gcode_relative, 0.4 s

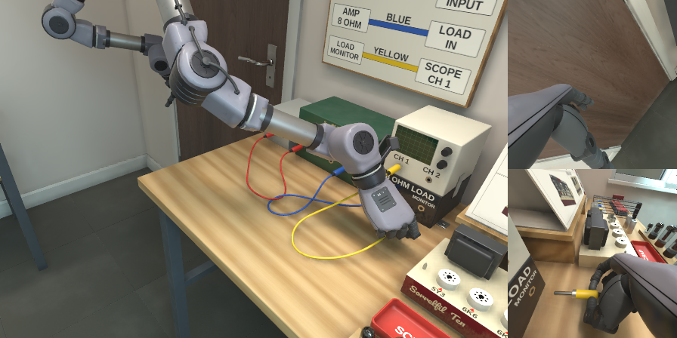R 388 -713 31, 42 11 -90, -4 -99 -14, 2, tips 15 33 108, 22 56 110, 5 44 64, -12 42 56, -27 39 52. L 194 245 -25, -12 32 -94, -99 -11 9, 96, tips 15 12 123, 26 -105 124, 5 -106 125, -16 -106 122, -40 -102 103. Base. Camera -150 -1100 542, 38 75 -54, 90 -43 3

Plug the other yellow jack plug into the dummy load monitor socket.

T1 G91 G1 X13.0 Y3.8 Z0.3 A0.0 B0.0 C0.7 S0.0
